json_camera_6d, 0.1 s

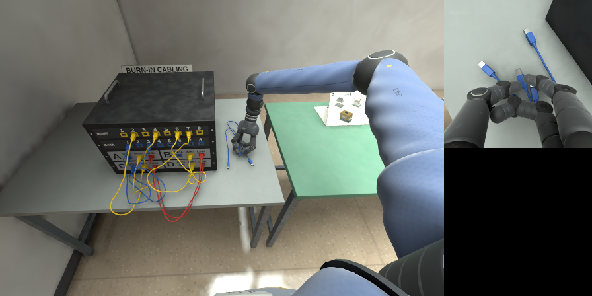R 109 18 1012, -18 89 43, -85 -36 39, 0, tips 0 -4 170, 15 20 176, -15 -25 119. Base. Head -14 46. Camera 1571, 0 -69 -73
{"arm": {"position": [0.109, 0.018, 1.012], "rotation": [-0.500, 0.290, -0.816, -0.847, -0.361, 0.391], "gripper": 0.000, "thumb": [0.000, -0.004, 0.170], "index": [0.015, 0.020, 0.176], "middle": [-0.015, -0.025, 0.119]}, "base": [0.000, 0.000, 0.000], "head": [-0.239, 0.806]}

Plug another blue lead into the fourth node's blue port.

{"arm": {"position": [0.112, 0.041, 0.989], "rotation": [-0.533, 0.273, -0.801, -0.823, -0.387, 0.416], "gripper": 0.000, "thumb": [0.000, 0.013, 0.158], "index": [0.015, -0.003, 0.167], "middle": [-0.015, -0.025, 0.119]}, "base": [0.000, 0.000, 0.000], "head": [-0.238, 0.806]}
